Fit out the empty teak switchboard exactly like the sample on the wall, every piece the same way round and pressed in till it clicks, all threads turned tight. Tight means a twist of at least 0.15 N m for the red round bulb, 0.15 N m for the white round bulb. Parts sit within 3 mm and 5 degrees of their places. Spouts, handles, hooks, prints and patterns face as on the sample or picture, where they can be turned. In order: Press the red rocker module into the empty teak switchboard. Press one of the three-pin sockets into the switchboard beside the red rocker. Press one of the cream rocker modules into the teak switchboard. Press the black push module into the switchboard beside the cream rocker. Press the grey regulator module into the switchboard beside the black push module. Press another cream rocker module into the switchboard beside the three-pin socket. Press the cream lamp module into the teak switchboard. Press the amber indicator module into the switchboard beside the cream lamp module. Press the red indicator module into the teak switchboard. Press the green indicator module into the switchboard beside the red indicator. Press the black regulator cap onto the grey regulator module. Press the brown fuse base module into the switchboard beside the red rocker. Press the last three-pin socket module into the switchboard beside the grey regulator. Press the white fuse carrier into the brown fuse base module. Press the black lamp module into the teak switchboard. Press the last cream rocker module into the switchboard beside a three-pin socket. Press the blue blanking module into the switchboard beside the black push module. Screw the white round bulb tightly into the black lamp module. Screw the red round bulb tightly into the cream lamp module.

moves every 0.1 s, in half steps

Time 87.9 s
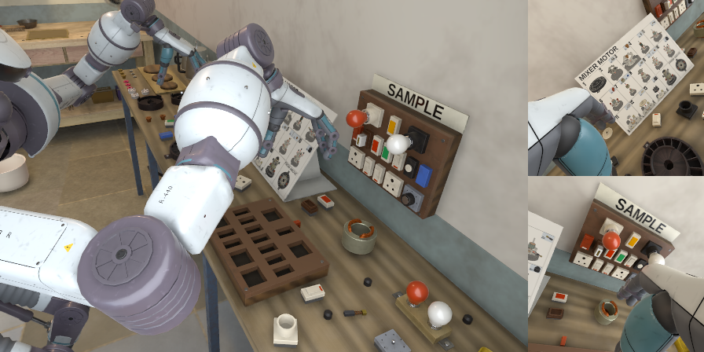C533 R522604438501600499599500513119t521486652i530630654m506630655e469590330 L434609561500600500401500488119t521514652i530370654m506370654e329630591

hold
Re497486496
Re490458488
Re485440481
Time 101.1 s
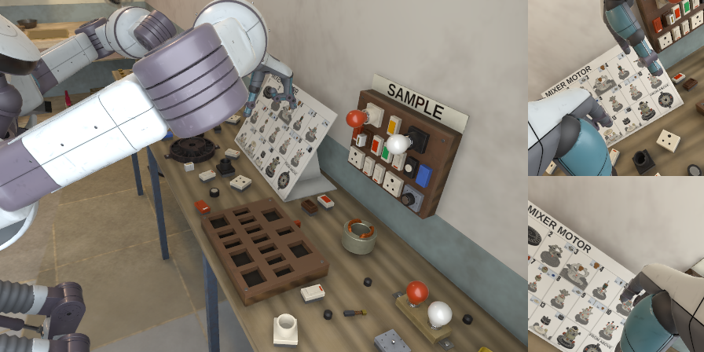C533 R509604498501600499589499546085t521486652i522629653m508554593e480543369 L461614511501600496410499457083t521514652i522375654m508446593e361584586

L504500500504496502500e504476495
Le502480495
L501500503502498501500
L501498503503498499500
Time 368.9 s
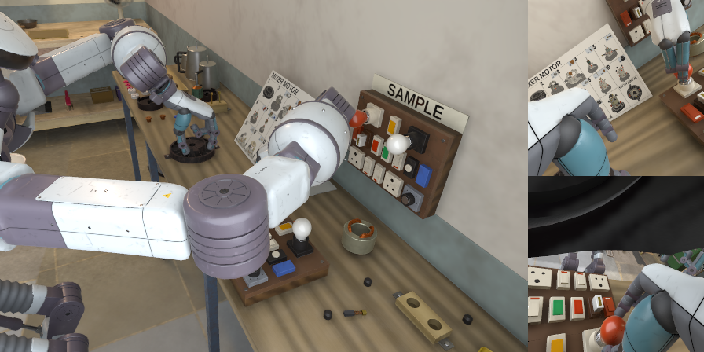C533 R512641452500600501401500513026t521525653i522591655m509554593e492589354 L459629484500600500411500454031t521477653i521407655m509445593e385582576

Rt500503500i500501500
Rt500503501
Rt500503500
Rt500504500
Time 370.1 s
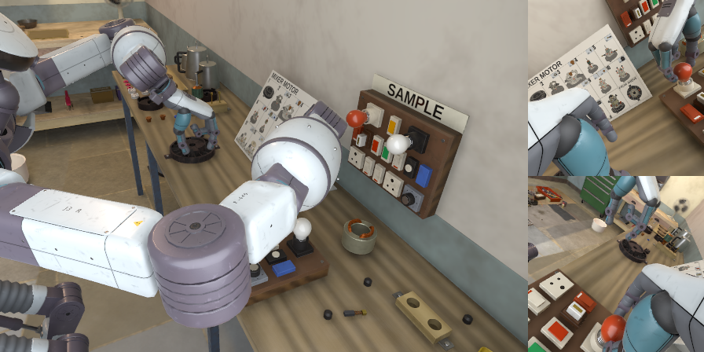C533 R512642452500600498446502584020t521531653i522589655m509554586e485587331 L459629484500600500411500454031t521477653i521407655m509445593e385582576

R500510500504592500500e462484424
R500510500502584501500m500500496e467480442
R502510501502576501500e473476457
R501510503502572501500m500500497e478472471
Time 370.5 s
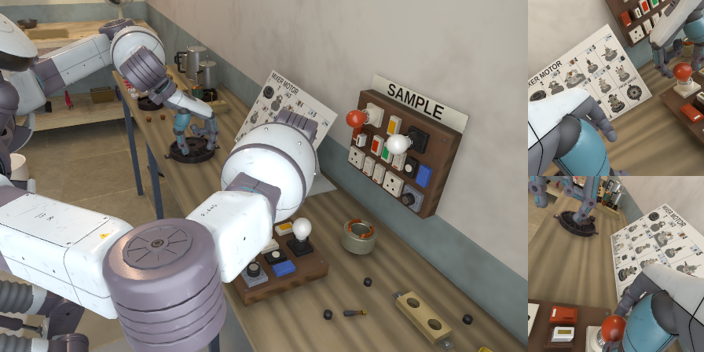C533 R512642452500600499503501600020t521531653i522589655m509554582e479582319 L458629484500600500411500454031t521477653i521407655m509445593e385583576

R501510503503570499500m500501498
R499510502501570498500
R499510502500572500500e502516496
R501512503500574500500t504524494m500501499e513542510
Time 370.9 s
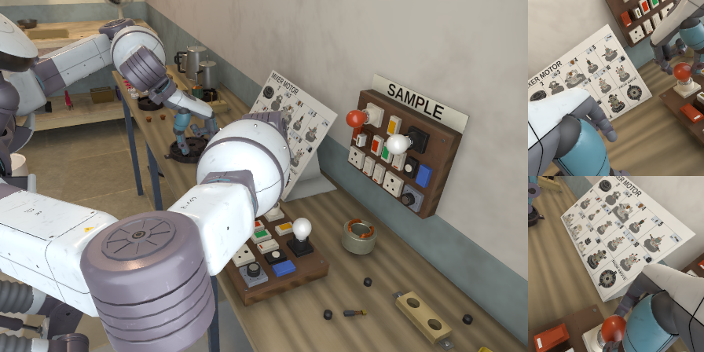C533 R512642452500600500545500589021t520530653i522588655m509555580e477579317 L459629484500600500411500454031t521477653i521407655m509445593e385582576

R502512501500578500500e518534519
R502512501498584499500e523504541
R503512503498592499500t503524494e531486564
R501514503496598498500e537480580
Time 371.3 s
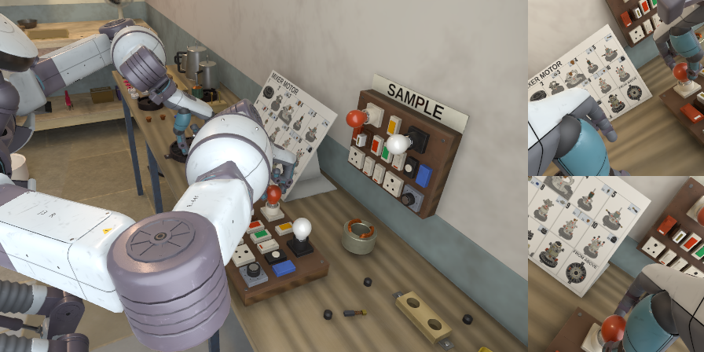C533 R512642452499600501590501544021t521530653i522588655m509556579e481582324 L459629484500600500411500454031t521477653i521407655m509445593e385582576

R503514503496604498500e541480599
R504514502496608498500e541480615
R504514502496610500500e537480619
R504514502496610500500e525456625
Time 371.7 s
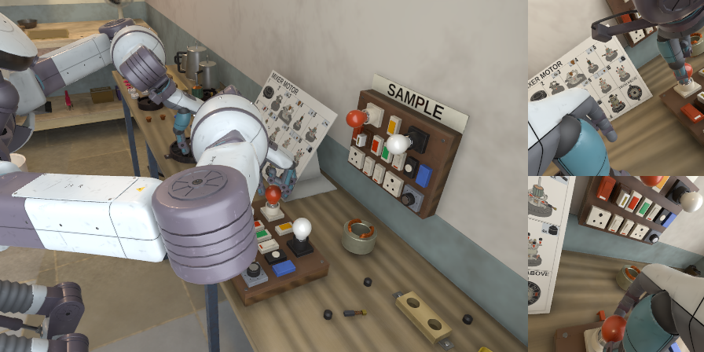C533 R512642452500600502596501473021t520530653i522588655m509556579e488577344 L459629484500600500411500454031t521477653i521407655m509445593e385582576

R504514500496610500500e510426625
R504512500494610499500e497410619
R505512498493610501500e492426610
R505510498495598502500t503514497i502486497e493454589
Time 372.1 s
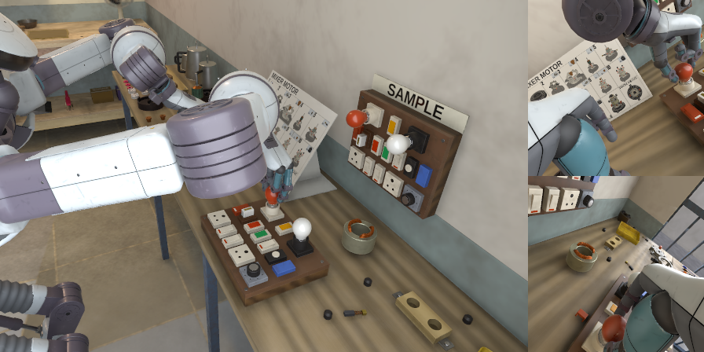C533 R512642453500600502551501414021t519531653i522588655m509556579e489562366 L458629484500600500411500454031t521477653i521407655m509445593e385582576

R503506497496572500500t500502500i500498500e496476559
R503502497496544500500t500499500i500501500e494478539
R501498498e491474525
R500494500498500499500t501501500e491474511
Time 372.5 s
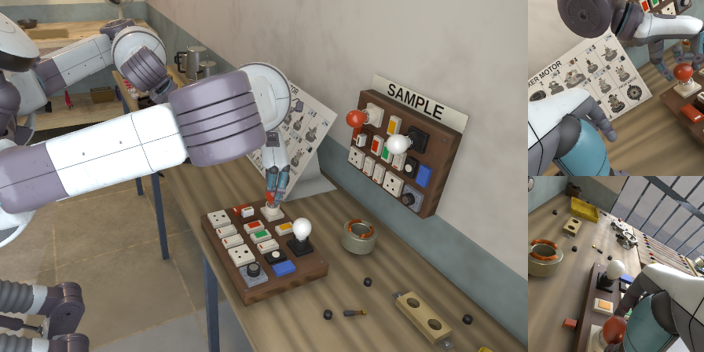C533 R513642452500600500517500401025t518527653i522589655m509556579e487557374 L459629484500600500411500454031t521477653i521407655m509445593e385582576

R500494500498478499500t501501500i500501500e493482497
R500496500500456500500t501498500i500504500
R501500498500426500500t501494500i499506500m500499506
R501500498501404498500t502493500i499504500m500500507
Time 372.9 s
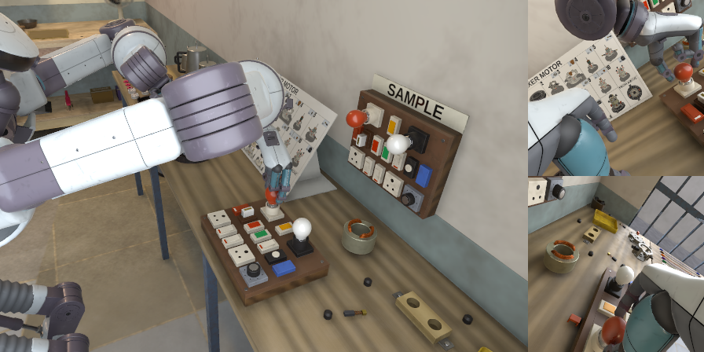C533 R513642452500600500545500411028t519525653i522593655m509555580e486554370 L459629484500600500411500454031t521477653i521407655m509445593e385582576

R498500499503394499500t502496500i500501500m500500507
R496498500503394499500t501499500i500499500m500500507e495530393
R498498499503394499500m500499506e497560378
R500500500503392499500m500499505e497590369
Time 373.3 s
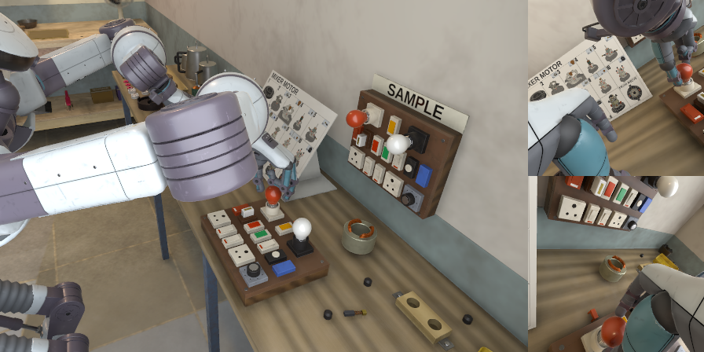C533 R512641452500600499593500464032t521521653i521594655m509554590e485560351 L459629484500600500411500454031t521477653i521407655m509445593e385582576

R501502498503392499500m500500503
R500500496504394500500
R499498497504398500500e465542392
R498498499504404500500
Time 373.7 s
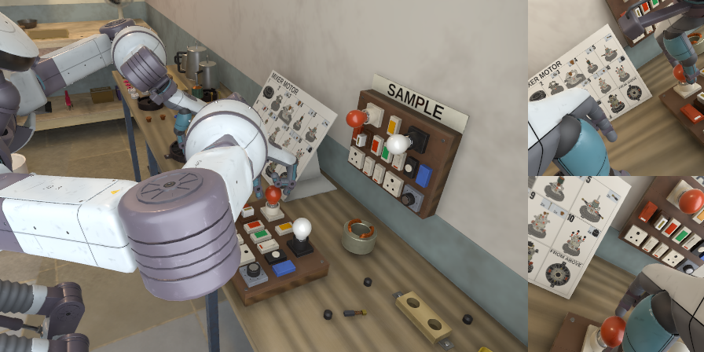C533 R512642452500600498593500536032t521522653i521594655m509554592e481572328 L459629484500600500411500454031t521477653i521407655m509445593e385582576

R500498500504412500500
R503498499504420502500e479526449
R504498500504424502500
R503498499504426502500
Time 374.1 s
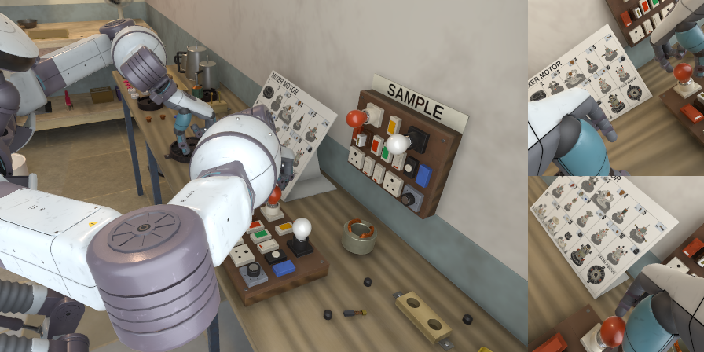C533 R512641452501600498557501582032t521522653i521594655m509554592e477577318 L459629484500600500411500454031t521477653i521407655m509445593e385582576

R503500499504428502500
R503498499504430502500
R502500501501428503500e515542511
R502500501501428503500
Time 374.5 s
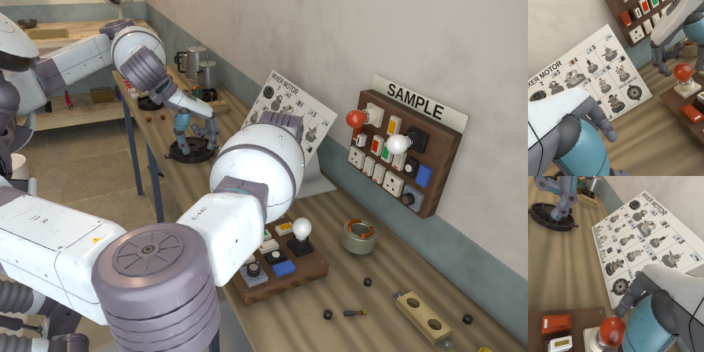C533 R512641452501600500517500599032t521522653i521594655m509554592e478584318 L459629484500600500411500454031t521477653i521407655m509445593e385582576

R502502501501424503500
R502500501502416501500e531526553
R500500500500408500500
R500498500499402502500e539512585
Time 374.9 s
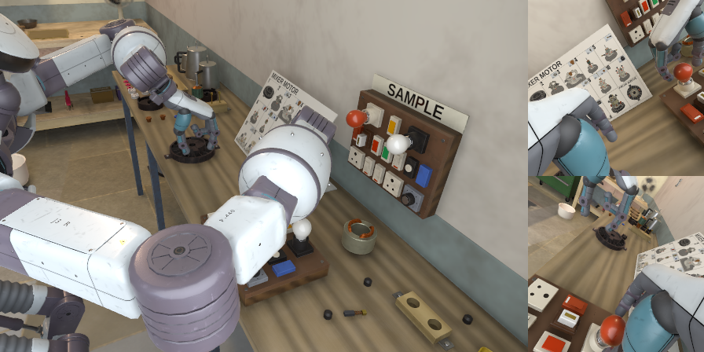C533 R512642452501600500462500592032t521522653i521594655m509554592e484590327 L459629484500600500411500454031t521477653i521407655m509445593e385583576

R501500503499396502500
R501500503499394502500e539504609
R499502502497398501500t500503500i500498500
R499498502497420501500t501505500i501495500
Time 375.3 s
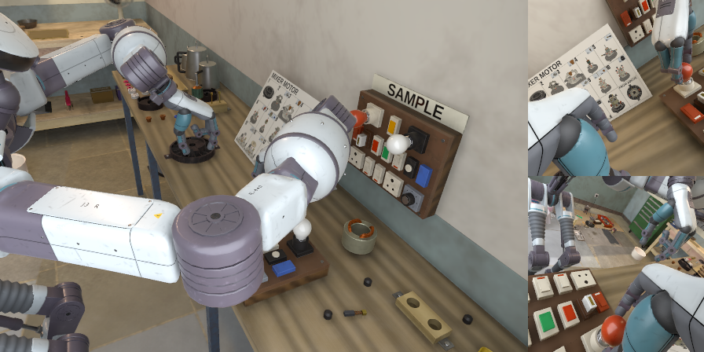C533 R512642452501600501407500537032t521522653i521594655m509554592e491592346 L459629484500600500411500454031t521477653i521407655m509445593e385582576

R499498502497446501500t500505500e514494561
R500498500496474500500t500505500i500495500
R500498500496490498500t500504500i499500500
Rt500504500
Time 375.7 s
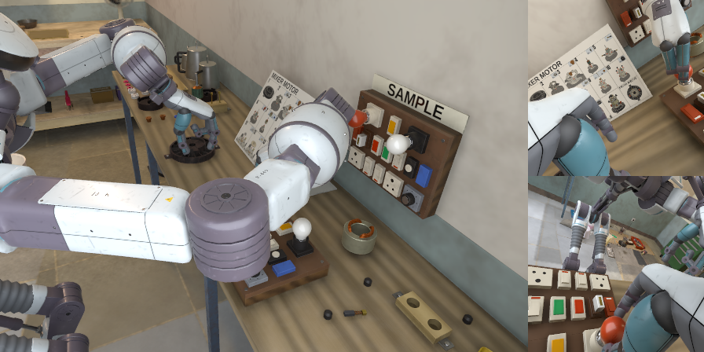C533 R512641452500600500401500513024t521528653i522590655m509554592e493591354 L459629484500600500411500454031t521477653i521407655m509445593e385582576

R500502500500500500500t500504500i500501500
R500502500500504500500t500505499i501492499
R500504500500514500500t501514497i502483497m500500496
R500508500499532502500t502522494i504476494
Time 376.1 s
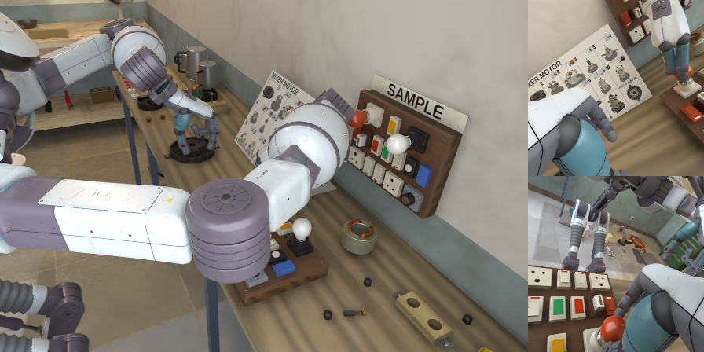C533 R512642452501600500401501516021t521530653i522589655m509554592e493591353 L459629484500600500411500454031t521477653i521407655m509445593e385582576

R501512498499566502500t502522494i503477494m500500496e485506436
R501514498500596500500t502524494i503476494m500500496e474502405
R501514498500610500500m500500496e466498391
R501514498502610501500t502523494m500500496e460496393
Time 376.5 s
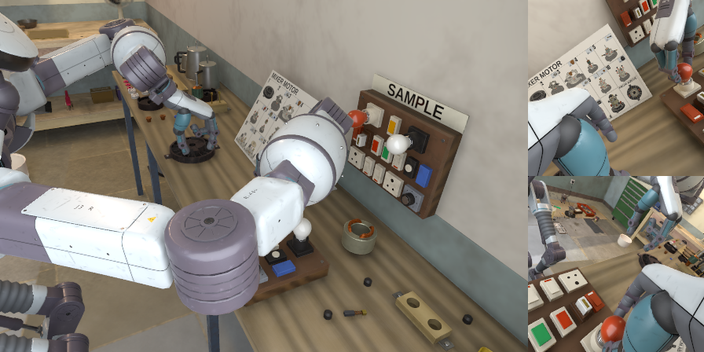C533 R512642452501600499420501560020t521530653i522588654m509555587e488591338 L459629484500600500411500454031t521477653i521407655m509445593e385583576

R501514498502604501500t503523494m500500496e457490400
R500512500502598501500e460482417
R500512500502588501500m500500496e466482434
R500514500503580499500e470480449
